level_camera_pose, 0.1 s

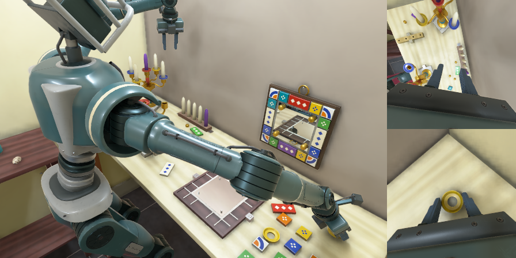R 463 681 505, 57 81 13, 21 1 -98, 51. L -105 288 1176, -5 98 21, 97 0 25, 39. Base. Camera 707, 1 53 85, 100 -1 0
R616670376557581513521501402051 L474572544495598521597500525039 B500500500

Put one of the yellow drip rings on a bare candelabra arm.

R610663377557581514523501403048
